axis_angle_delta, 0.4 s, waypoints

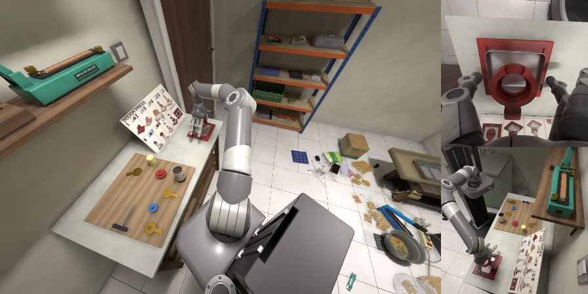R 654 -361 875, 0 -1 -100, -45 89 -1, 135, tips 0 -80 177, 30 125 157, 0 78 178, -30 125 157. Base. Camera -7 103 1627, 44 -43 -79, -71 -71 0

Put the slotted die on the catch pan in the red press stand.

position: -0.2 0.7 4.6; rotation: 0.33 0.12 0.94 0.2; gripper: 10.8; thumb: 0.0 1.1 -0.1; index: 0.0 0.0 0.0; middle: 0.0 -2.0 -0.1; ring: 0.0 0.0 0.0
base: 0.0 0.0 0.0
